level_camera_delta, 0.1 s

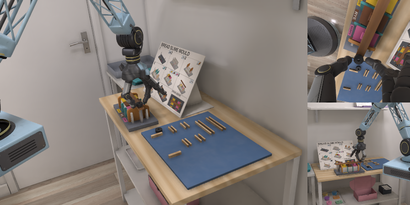R -118 505 1130, 0 100 0, 77 0 64, 38, tips 0 -32 176, 30 124 157, 0 30 178, -30 118 163. Camera 633, -4 42 91, 99 11 0

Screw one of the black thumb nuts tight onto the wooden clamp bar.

R500502500500463500501t500500500i500500500m500501500r500504496
